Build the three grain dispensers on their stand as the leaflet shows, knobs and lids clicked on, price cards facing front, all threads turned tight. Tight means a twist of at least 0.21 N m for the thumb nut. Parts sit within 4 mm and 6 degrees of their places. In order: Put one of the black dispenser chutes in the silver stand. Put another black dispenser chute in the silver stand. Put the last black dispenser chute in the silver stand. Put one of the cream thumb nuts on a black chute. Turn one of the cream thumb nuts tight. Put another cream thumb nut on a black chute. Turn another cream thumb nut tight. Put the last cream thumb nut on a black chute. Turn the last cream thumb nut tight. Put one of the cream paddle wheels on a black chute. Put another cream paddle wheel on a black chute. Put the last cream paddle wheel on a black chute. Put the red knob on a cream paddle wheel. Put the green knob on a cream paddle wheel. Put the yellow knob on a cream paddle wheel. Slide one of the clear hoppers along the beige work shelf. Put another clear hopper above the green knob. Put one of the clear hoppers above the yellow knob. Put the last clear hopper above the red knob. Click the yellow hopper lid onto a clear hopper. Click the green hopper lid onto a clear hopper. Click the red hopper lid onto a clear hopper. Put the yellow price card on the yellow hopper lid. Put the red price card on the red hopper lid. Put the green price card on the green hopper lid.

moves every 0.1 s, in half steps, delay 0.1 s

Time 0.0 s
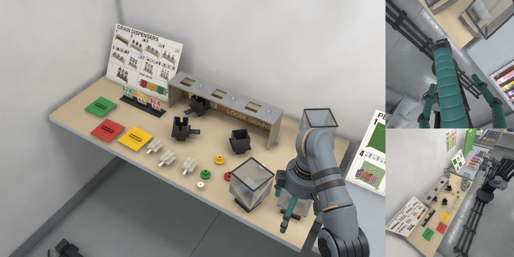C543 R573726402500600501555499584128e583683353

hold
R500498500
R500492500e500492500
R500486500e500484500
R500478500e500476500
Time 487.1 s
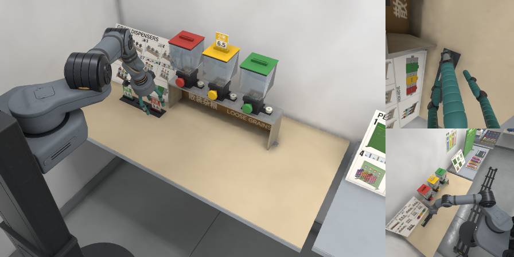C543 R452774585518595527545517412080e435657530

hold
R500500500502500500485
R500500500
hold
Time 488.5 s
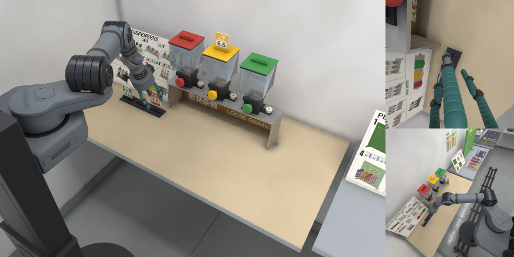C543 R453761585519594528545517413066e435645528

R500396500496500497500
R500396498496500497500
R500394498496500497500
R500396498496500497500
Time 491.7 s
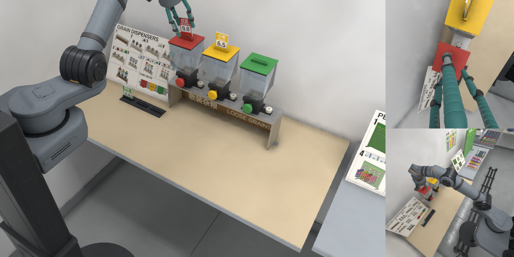C543 R491675593529594520548504412066e446602524

R500506498507500509500
R505504497510500514500
R507506497511500518500
R506510499
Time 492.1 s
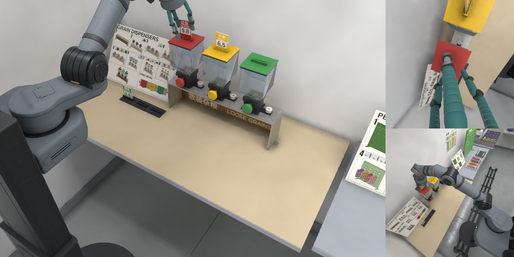C543 R491677593523594524548511413066e450602522

R502514498
R498510502
hold
hold
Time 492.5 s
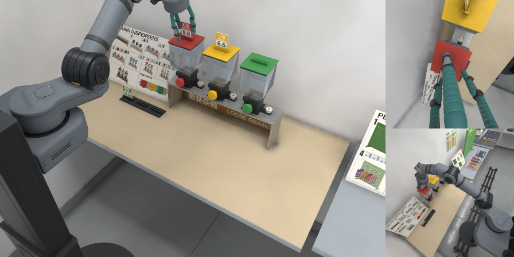C543 R492679593518595527547516413066e452602520

hold
hold
R500500500500500502514
hold
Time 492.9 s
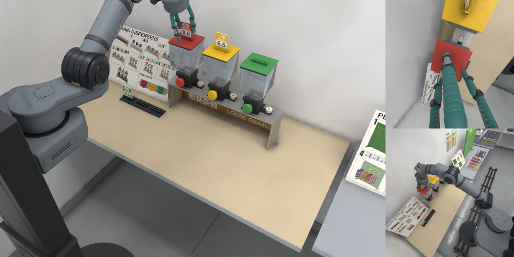C543 R492679593518595527547516413066e452602520

R500500500500500500500
hold
hold
hold
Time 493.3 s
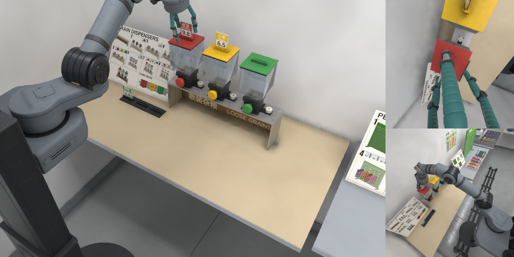C543 R492679593517595527547516413080e452603520

hold
hold
hold
hold
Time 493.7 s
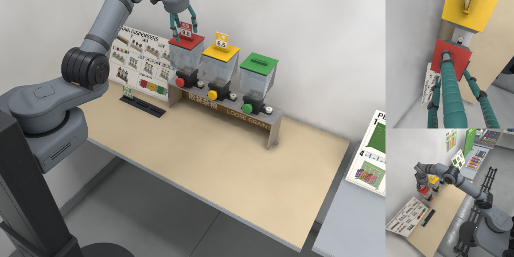C543 R492679593517595527547516413080e452603520

R495470491
R488444484
R480444483
R469464489
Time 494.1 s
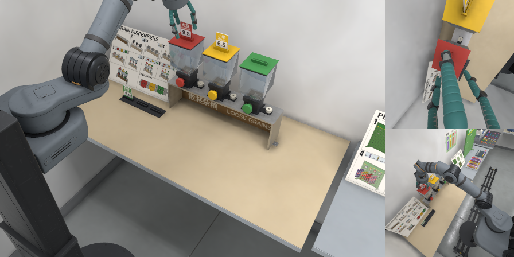C543 R491673591518595527547516413080e451599518

R453496501
R437526513
R422546521
R412556523
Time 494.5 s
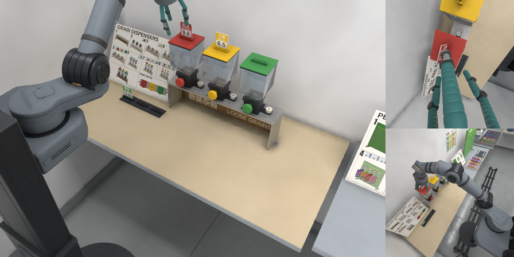C543 R481671591517595527547516413080e446594517

R407560525
R407562525e458522524
R409562527500502500500
R409562525
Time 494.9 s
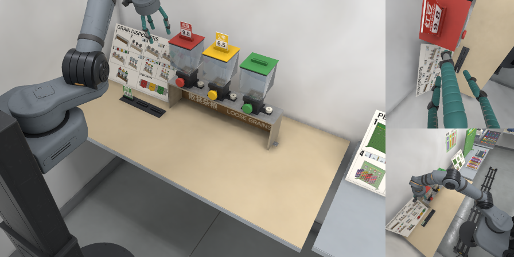C543 R461684597517595527547516413080e436597522

R407562525
R407562525
R409560525
R411564525
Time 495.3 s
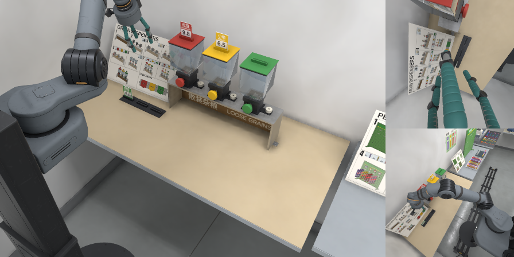C543 R438700603518595527546516413080e422606531

R418572524502500498500
R426582521
R441594517
R457600514
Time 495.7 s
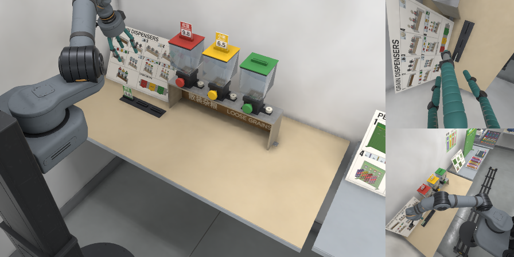C543 R422714608518595527546516413080e413615537

R474606508
R485612504
R498610502
R502604502502500500500
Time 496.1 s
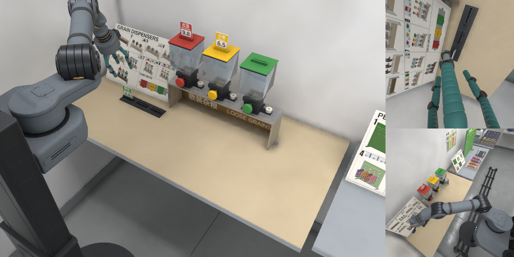C543 R415738610518595527546516412080e408633543

R502590500
R502570500
R504538501
hold
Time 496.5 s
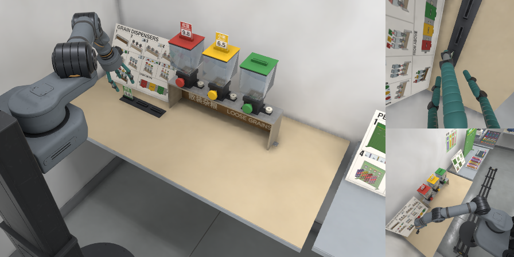C543 R415758610518595527546516412080e406649545

hold
hold
hold
hold
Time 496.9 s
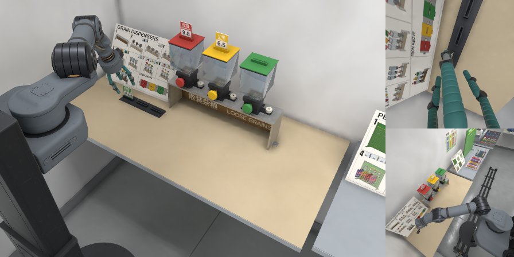C543 R415759610518594527546517413080e406651545

hold
R500500500
R502500502
hold
hold
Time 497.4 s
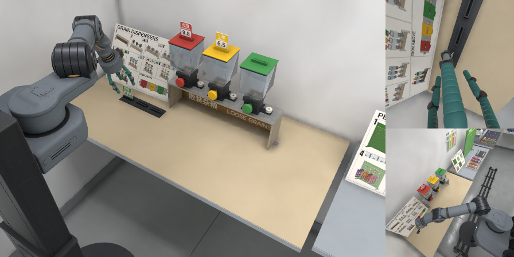C543 R416759610518594527546517413080e406651545

hold
R498522500
R496544501
R498550502502502500500
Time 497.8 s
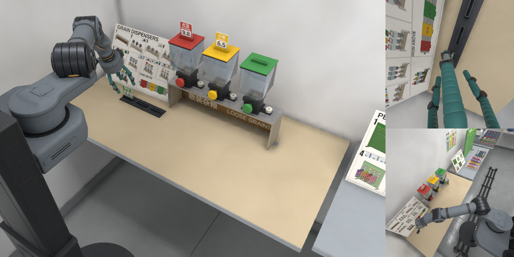C543 R415762610518595527546516413080e406656545

R500546502
R500542500
R498538500
R500524500
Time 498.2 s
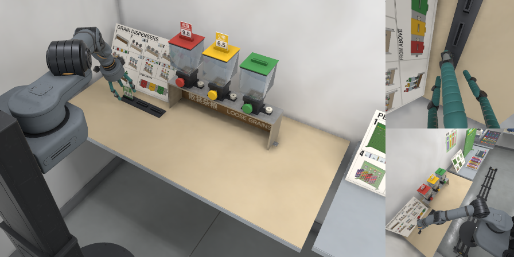C543 R415772610518594528545517412080e404665545

hold
hold
R500498500500500500485
hold
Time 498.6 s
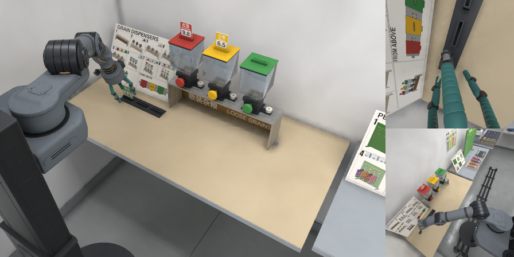C543 R415774610518594528545517412080e404666544

R500500502
hold
hold
hold
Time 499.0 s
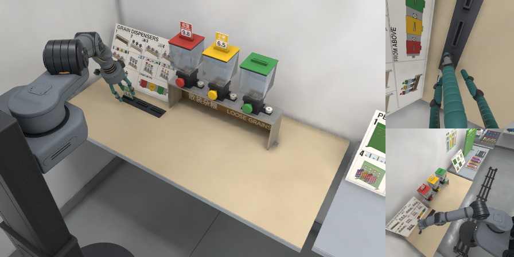C543 R415774610518594528545517412066e404666544

R500470500
R500444500
R500456500
R500484498
